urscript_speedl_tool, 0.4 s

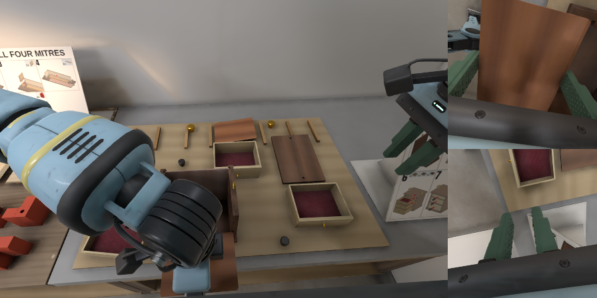R 282 263 198, 0 100 -1, -6 0 100, 24. L -46 433 86, 0 100 1, -7 -1 100, 99. Base. Head -3 50. Camera 519, 0 77 64, 100 0 0

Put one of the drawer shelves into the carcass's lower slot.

speedl(in_tool([0.000, 0.000, 0.000, 0.00, 0.00, 0.00]), a=5) # right
rq_move(199) # right
speedl(in_tool([0.000, 0.013, 0.002, 0.02, 0.00, 0.02]), a=5) # left
rq_move(35) # left
set_base([0.000, 0.000, 0.000])
set_head([0.00, 0.00])
